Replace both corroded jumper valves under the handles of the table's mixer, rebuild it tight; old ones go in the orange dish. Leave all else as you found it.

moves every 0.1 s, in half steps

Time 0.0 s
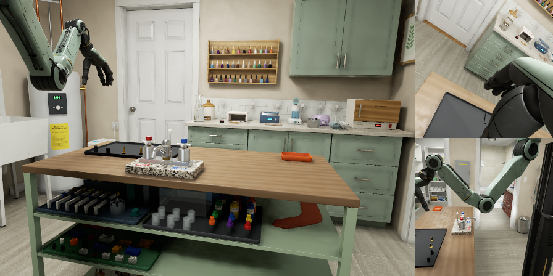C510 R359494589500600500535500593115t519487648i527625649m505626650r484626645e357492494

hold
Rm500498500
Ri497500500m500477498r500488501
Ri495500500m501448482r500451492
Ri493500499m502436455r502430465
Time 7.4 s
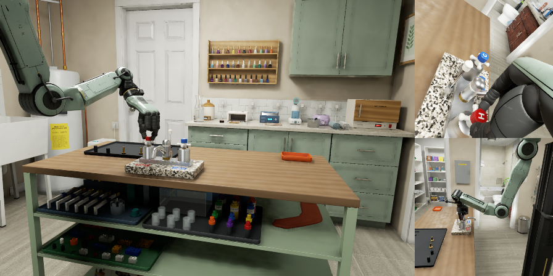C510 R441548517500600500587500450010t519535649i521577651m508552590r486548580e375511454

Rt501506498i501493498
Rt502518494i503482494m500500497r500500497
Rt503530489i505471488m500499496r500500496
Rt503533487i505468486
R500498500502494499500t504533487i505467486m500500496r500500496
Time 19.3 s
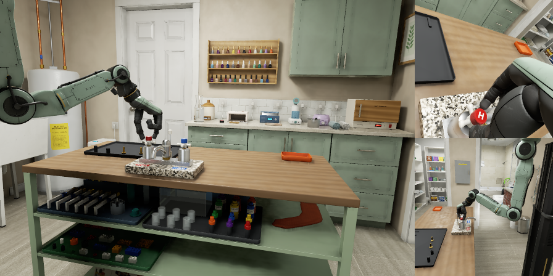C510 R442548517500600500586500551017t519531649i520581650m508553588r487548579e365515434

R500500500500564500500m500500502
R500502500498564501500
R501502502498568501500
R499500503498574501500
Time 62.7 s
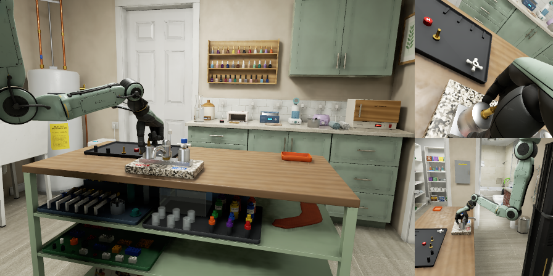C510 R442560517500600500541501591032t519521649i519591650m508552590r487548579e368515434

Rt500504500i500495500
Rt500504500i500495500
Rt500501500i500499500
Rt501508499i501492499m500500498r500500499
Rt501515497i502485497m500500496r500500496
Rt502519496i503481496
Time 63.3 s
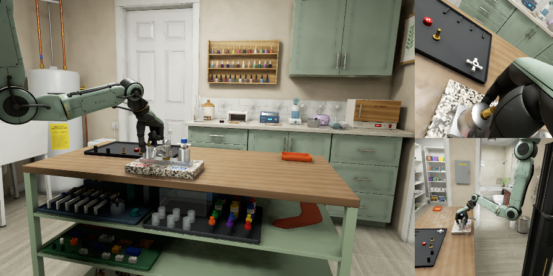C510 R442560517500600500541501591026t519525649i520587650m508552588r487548578e368515434

Rm500500496r500500496
R500492500t501519496i502480496m500500496r500500497
R500482500m500500496r500500497
R500466500m500500496r500501497
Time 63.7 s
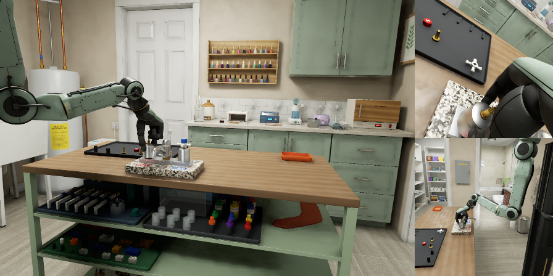C510 R442558517500600500541500591025t519525649i519587650m508552582r487548573e368515434

R500452500
R500442500t502519496m500500496r500501497
R500436500
R500436500m500501497r500501497
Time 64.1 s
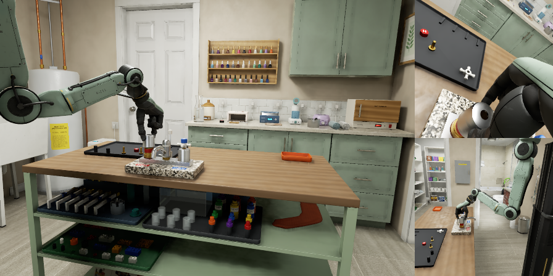C510 R442546517500600500541500591025t519525649i519586650m508552578r487550570e370515436

R499436503
R499454531
R496482568t501519496m500501499r500502499
R496508591
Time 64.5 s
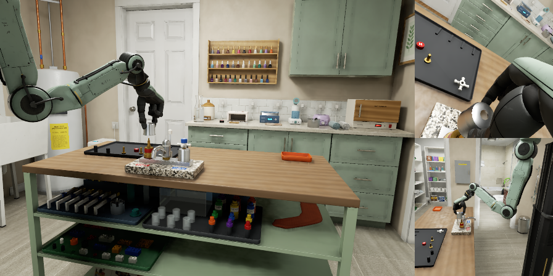C510 R441537524500600500541500591026t519525649i519586650m508554576r487551568e375514442

R495528598
R494540596
R495546594
R496548591
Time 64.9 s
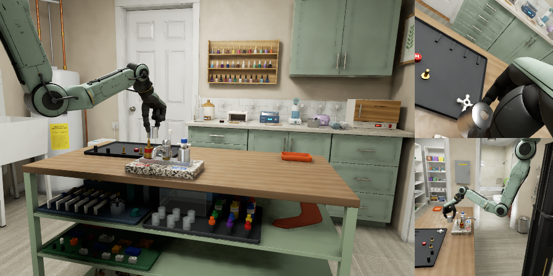C510 R440545545499600499541502591026t519525649i519586650m508554576r487552567e380511452

R495552589
R496554588
R495556586
R495558582
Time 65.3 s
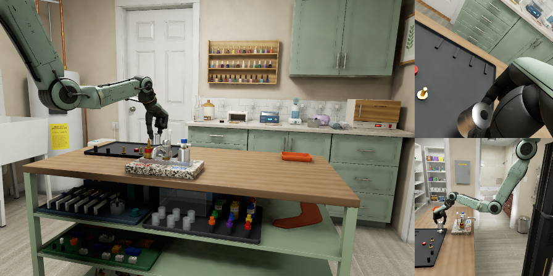C510 R439555562499600498541502591026t519525649i519586650m508554576r487552567e385507464

R495560575
R499554557
R498548536
R500538516
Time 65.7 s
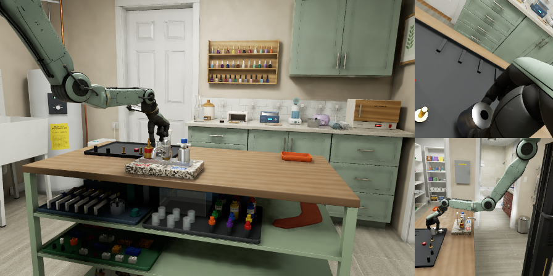C510 R438568577499600499541502591026t519525649i519586650m508554576r487552567e388501474

R500526504
R501514497
hold
hold
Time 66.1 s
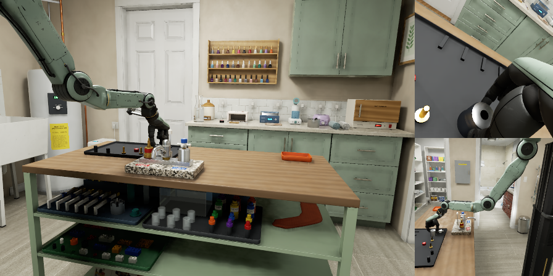C510 R439571578500600499541501591026t519525649i519586650m508554576r487552567e388501475

R500502500
hold
Rt501517497i503482496
Rt500508499i501492499
Rt500499500i500501500
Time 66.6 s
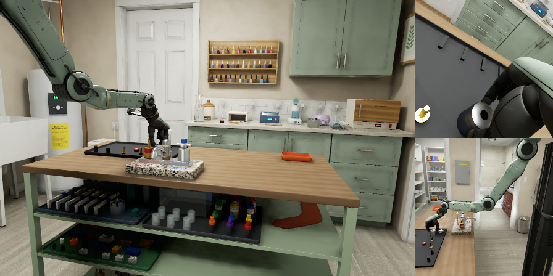C510 R439572578500600500541500591026t519525649i520586650m508554576r487552567e388501475

R500500500500502500500
Ri500501500
R500500500500502500500t500499500
Ri500502500
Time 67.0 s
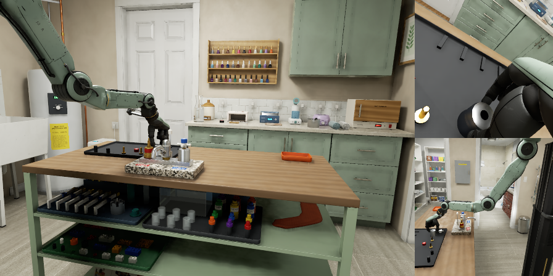C510 R439572578500600500542500591029t519523649i519589650m508554576r487552567e388501475

Rt500495500i500506500m500499502r500499502
Rt500492500i500508500m500499506r500498506
R500490500t500494500i500505500m500500507
R500478500500498500500t500498500m500500507r500499506
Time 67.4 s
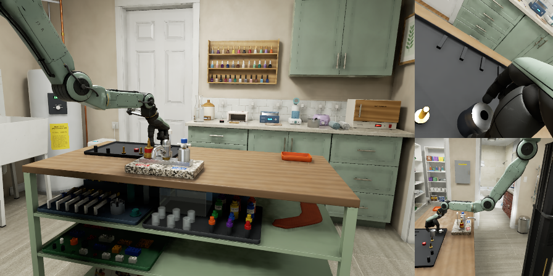C510 R439571578500600500542500591039t519516649i519596650m508553581r487550572e388501475

R500458496500504500500m500500507r500499506
R500440488500514500500m500499506r500499505
R500436465500522500500r500499504
R503442438500528500500r500499502
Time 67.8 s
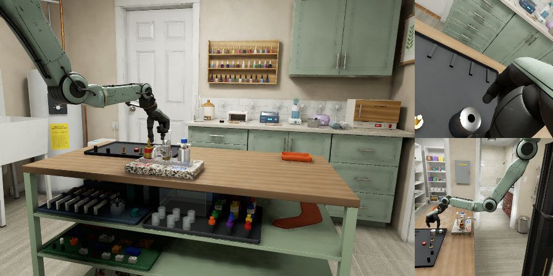C510 R439559574500600500550500586038t519517649i519596650m508553589r487549579e385504471

R504450416498534501500m500500501
R505454406498536501500
R505458399498538501500
R506462396498538501500
